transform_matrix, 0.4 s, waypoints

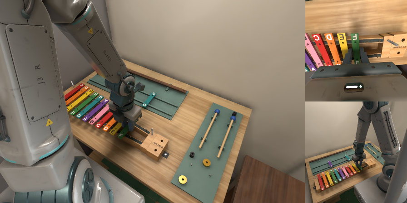R 346 72 877, 0 0 -100, 0 -100 0, 24. Camera 67 -213 1436, 58 36 -73, 53 -85 1
matrix: 1.000 -0.005 -0.004 0.346 -0.005 -1.000 -0.004 0.072 -0.004 0.005 -1.000 0.877; gripper: 0.024

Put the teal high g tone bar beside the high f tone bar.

matrix: 1.000 0.003 -0.011 0.407 0.003 -1.000 -0.002 0.080 -0.011 0.002 -1.000 0.902; gripper: 0.026
